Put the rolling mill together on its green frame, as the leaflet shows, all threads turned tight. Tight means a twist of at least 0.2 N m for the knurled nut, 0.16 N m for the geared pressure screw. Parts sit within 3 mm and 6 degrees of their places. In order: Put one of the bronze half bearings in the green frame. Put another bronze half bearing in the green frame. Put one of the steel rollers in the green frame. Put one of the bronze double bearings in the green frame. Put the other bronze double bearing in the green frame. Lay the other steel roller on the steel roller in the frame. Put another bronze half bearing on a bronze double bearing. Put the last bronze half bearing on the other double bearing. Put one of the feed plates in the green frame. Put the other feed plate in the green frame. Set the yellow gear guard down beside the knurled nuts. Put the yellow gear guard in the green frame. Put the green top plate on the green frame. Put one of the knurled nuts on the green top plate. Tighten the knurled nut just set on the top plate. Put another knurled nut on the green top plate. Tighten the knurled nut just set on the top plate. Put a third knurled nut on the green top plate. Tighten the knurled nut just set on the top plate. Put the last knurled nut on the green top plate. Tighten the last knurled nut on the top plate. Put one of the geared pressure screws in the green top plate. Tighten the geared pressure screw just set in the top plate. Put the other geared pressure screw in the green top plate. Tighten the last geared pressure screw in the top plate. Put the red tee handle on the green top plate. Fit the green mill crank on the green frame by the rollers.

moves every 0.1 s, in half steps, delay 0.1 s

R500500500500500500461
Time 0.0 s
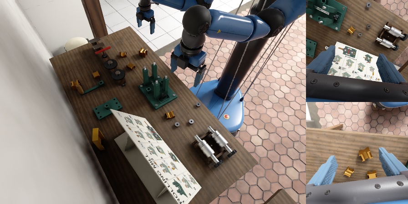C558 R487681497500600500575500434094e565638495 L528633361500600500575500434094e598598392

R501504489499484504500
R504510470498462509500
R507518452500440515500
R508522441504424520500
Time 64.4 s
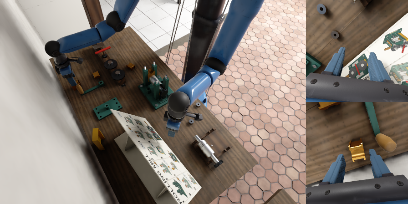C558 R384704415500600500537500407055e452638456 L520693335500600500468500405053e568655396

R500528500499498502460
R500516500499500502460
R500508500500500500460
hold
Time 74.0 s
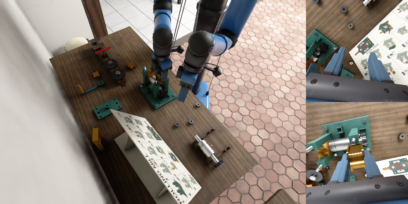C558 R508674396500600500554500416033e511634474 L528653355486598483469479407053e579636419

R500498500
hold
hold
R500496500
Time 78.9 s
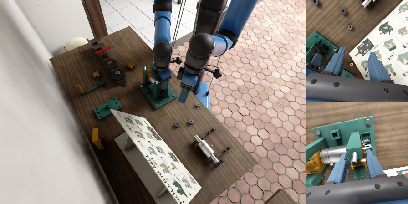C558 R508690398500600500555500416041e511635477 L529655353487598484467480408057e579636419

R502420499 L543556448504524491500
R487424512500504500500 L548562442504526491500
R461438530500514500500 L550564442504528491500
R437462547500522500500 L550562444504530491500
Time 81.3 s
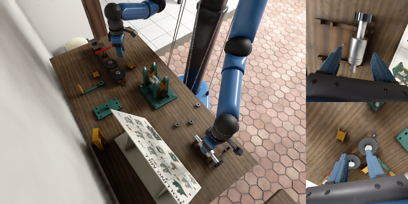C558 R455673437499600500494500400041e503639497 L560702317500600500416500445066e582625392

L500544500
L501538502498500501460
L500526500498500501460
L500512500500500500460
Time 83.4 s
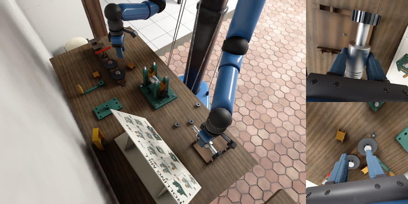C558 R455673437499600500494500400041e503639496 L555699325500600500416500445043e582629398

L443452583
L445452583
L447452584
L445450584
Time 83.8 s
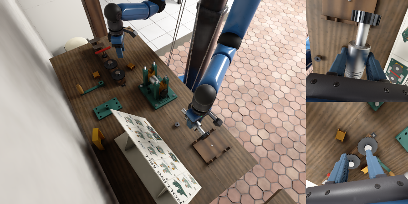C558 R455673437499600500494500400041e503639497 L543690344500600500416500445043e581635412

L445450584
L445450584
L445450584
L445450584
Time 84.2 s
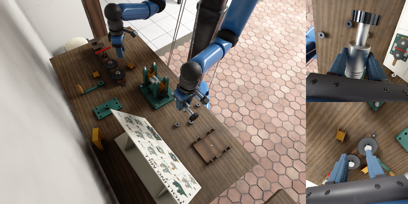C558 R455673437499600500494500400041e503639497 L531681362500600500416500445043e581637422

L445452584
L445452583497500505500
L443450583496500507500
L443450583495500512500
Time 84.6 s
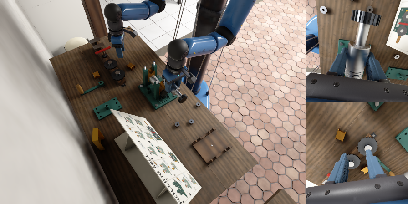C558 R455673437499600500494500400041e503639497 L519672380499600498416498445043e580638427

L441450584494500514500
L441454586496500514500
L445466583499502511500
L457508568505502496500
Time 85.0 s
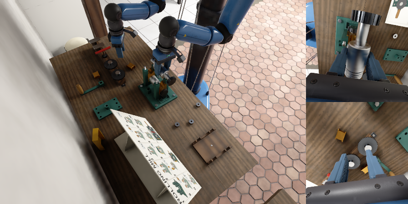C558 R455673437499600500494500400041e503639497 L506664398490599495417489445043e579638431

L473546550510500483500
L486556525508500483500
L496542507502500491500
L500518500
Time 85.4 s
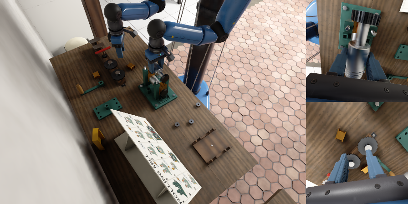C558 R455673437499600500494500400041e503639497 L501674407500600500416500446043e575637432

L502500501500500500500
hold
hold
hold
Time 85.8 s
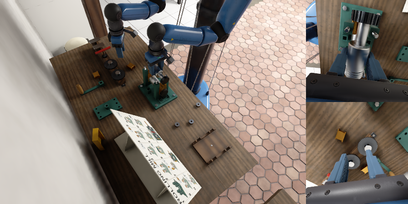C558 R455673437499600500494500400041e503639497 L502676407500600500416500445043e575637432

L498492501
L500502500
L501520498
L502530499
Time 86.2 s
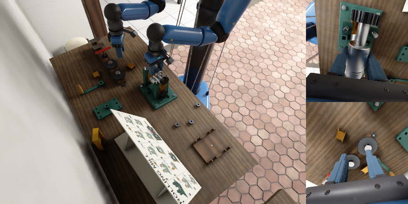C558 R455673437499600500494500400041e503639497 L501678407500600500416500446043e575637432

L502528501
L501518502
hold
hold
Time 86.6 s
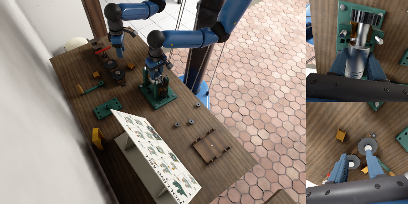C558 R455673437499600500494500400041e503639497 L501685407500600500416500446043e576638433

hold
L502492501
L502494501
L502498501
L502502501
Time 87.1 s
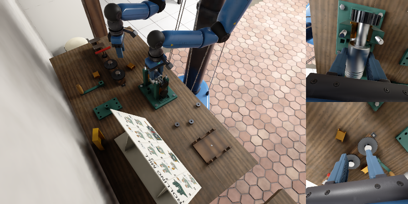C558 R455673437499600500494500400041e503639497 L501685407500600500416500446043e576638433

L502504501
L501502502
L501502502
L502502501
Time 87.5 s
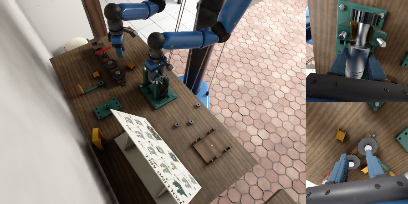C558 R455673437499600500494500400041e503639497 L502687407500600500416500446043e577638433

L502502501
L502502499
L501502502500498500500
L502502501
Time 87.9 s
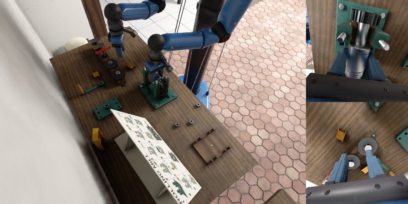C558 R455673437499600500494500400041e503639497 L502690407500600500416500446043e577638433

L502502501500500500500
hold
L501496502
hold
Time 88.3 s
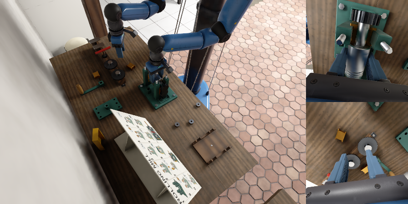C558 R455673437499600500494500400041e503639497 L502691407500600500417500445043e577638433

hold
L500492500
hold
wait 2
L502492501
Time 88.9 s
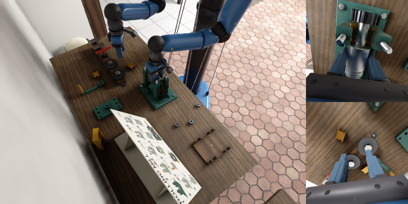C558 R455673437499600500494500400041e503639497 L502691407500600500417500445043e577638433

hold
hold
hold
L501498502500500500510
hold
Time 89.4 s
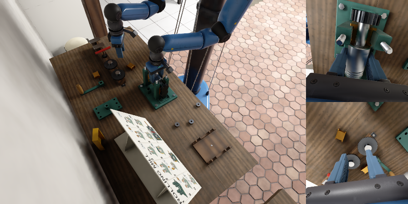C558 R455673437499600500494500400041e503639497 L502691407500600500416500445043e577638433

hold
hold
hold
hold
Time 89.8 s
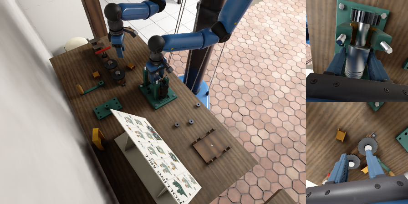C558 R455673437499600500494500400041e503639497 L502691407500600500416500445053e577638433

R501504504500502500514 L502496499
R506524513500516500500 L502472499
R510546526499530498500 L500442500
R515564539499542498500 L500420500
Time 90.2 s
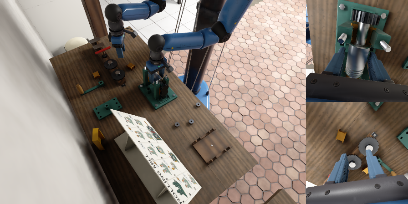C558 R456676438499600500489500401041e504639498 L502688407500600500416500445053e577638433

R517574545500548500500 L509414493500496500500
R518576547500550500500 L532438468499484502500
R518570543500546500500 L556466442497470505500
R515554531500536500500 L575490427499462504500
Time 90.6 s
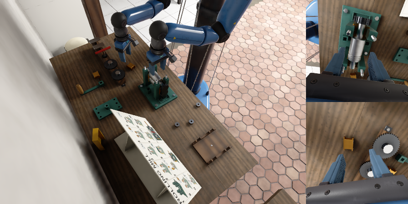C558 R459691448501600500455500411055e512640507 L505672404498600499420498441053e577638432

R510536520500524500500 L581504419500460500500
R505516509500512500500 L581510419499460498500
R501504504 L577510422501460498500
L576508424501460498500
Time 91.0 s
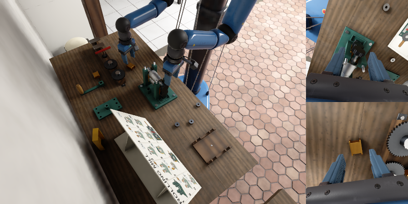C558 R461700453501600500438500421055e516640511 L522671387497600498440497420053e585639432

L573508427501464496500
L558506442501472496500
L542504459499478498500
L521502479499488498500
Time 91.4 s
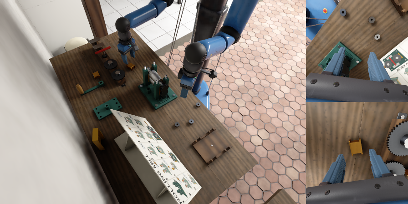C558 R461700453501600500438500421055e516640511 L536673372499600500463499407053e587639430

hold
L500500500
hold
hold
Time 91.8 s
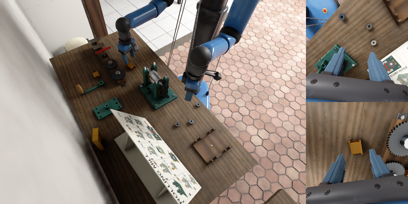C558 R461700453501600500439500421055e516640511 L539673369499600500468499405053e587639429

R500504500
R501530502501502502500
R503558503
R504562505
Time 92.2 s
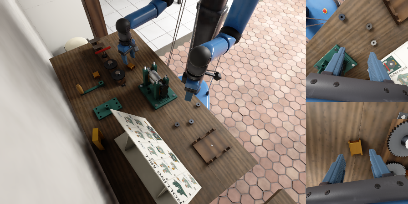C558 R461703453500600500438500421055e516640511 L539673369500600500468499405053e587639429

R501550504500502500460
R501530502500502500460
R500512500500500500460
hold
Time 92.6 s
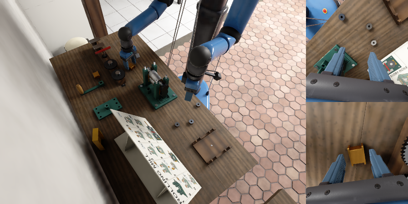C558 R462714454500600500437500422055e515640511 L539673369500600500468499405053e587639429

R502500499501500502460
hold
R500500500
hold
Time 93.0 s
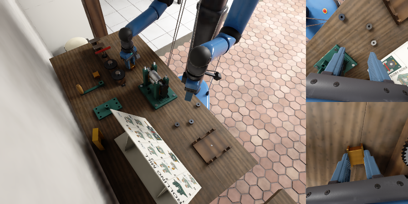C558 R462714453500600500437500422032e515640511 L539673369500600500468499405053e587639429

hold
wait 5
R507476490500490500500
R521450477500476500500
R535432463500460500500
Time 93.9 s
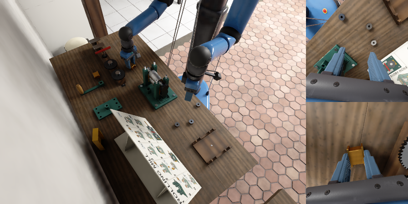C558 R463711452499600500442500419032e515640511 L539673369500600500468499405053e587639429

R546426451500448500500
R551424446499442498500
R552424443499440498500
R552424443499440498500
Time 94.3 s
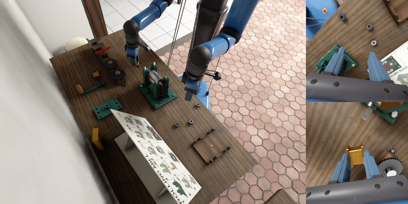C558 R473695441499600500478500403032e514640511 L539673369500600500468499405053e587639429

R552424443500440500500
R550426444500440500500
R550428444499440498500
R552438441496440501500
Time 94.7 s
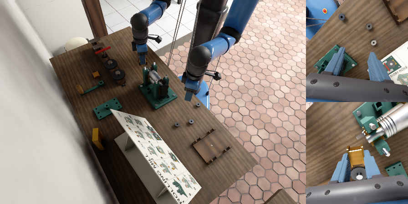C558 R484679429499600500523500403032e511640504 L539673369500600500468499405053e587639429

R550456444492444502500
R532496466498464501500
R514526483503484497500
R503526497505496496500
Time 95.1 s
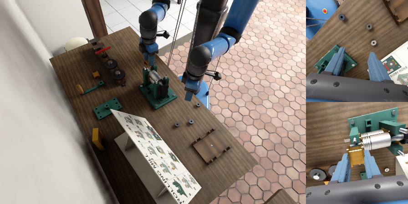C558 R493674420498600498554499416032e509639496 L539673369500600500468499405053e587639429

hold
R501498502500500500500
R501498502
hold
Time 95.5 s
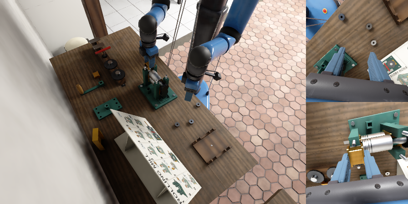C558 R493676420500600500555500416032e509639495 L539673369500600500468499405053e587639429

R500498500
R500500500
R498504501
R498508501
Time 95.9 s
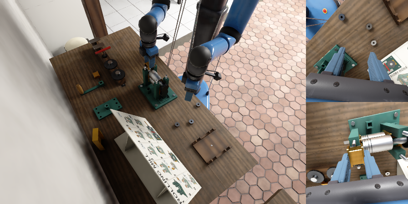C558 R493677420500600500555500416032e509639495 L539673369500600500468499405053e587639429

R500508500
R501508502
R501508502
R500506500
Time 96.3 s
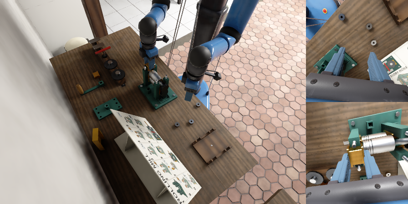C558 R493679420499600500555500416032e509639496 L539673369500600500468499405053e587639429

hold
hold
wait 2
R501510502
R501520502
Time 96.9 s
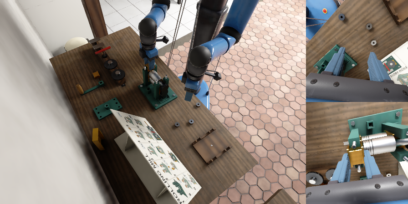C558 R493679420500600500555500416032e509639496 L539673369500600500468499405053e587639429

R501518502
R500512500
hold
hold
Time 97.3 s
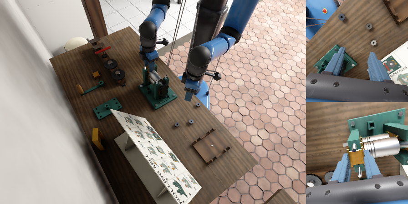C558 R493683420500600500555500416032e510639497 L539673369500600500468499405053e587639429

R502500499502500499510
R502500499502500499509
hold
hold
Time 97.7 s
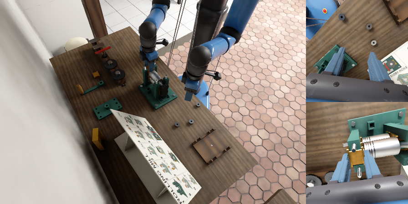C558 R493683420500600500555500416036e510639496 L539673370500600500468499405053e587639429

R501496502
R500470500
R496442501498498501514
R474434503492488502500
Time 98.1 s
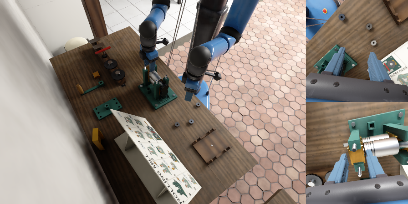C558 R493681420500600500555500416041e509639496 L539673369500600500468499405053e587639429

R448446507490476503500
R423480514499464502500
R404512519506454500500
R396526522508450500500
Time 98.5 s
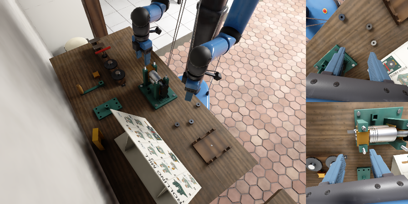C558 R483670421499600496568498427055e508639495 L539673370499600500468499405053e587639429

R395528520506448500500
R395528520502448501500
R395528520501450502500
R395528520501450502500
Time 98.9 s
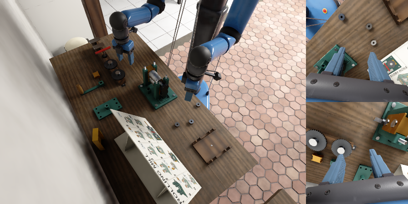C558 R460676426501600500591500458055e501638491 L539673369500600500468499405053e587639429

R393528520501450502500
R393528520501450502500
R395526520501448502500
R395526518501448502500
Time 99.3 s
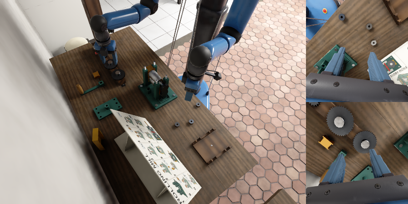C558 R437682430500600500600500495055e492635486 L539673370500600500468499405053e587639429

R397530517500450500500
R407542518498456501500
R423552516499464502500
R453556509501478502500
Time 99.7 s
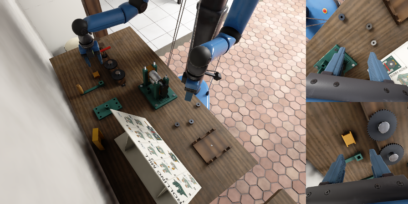C558 R415690434501600500595499532055e478630482 L539673369500600500468499405053e587639429

R480548504501490502500
R496528499
hold
R502500499
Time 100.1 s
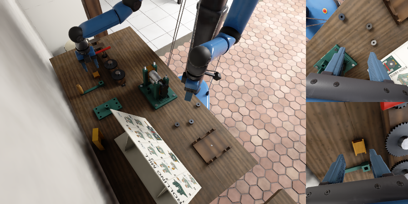C558 R408700436501600501591499542055e472626480 L539673369500600500468499405053e587639429

hold
hold
hold
R502520499500498500500
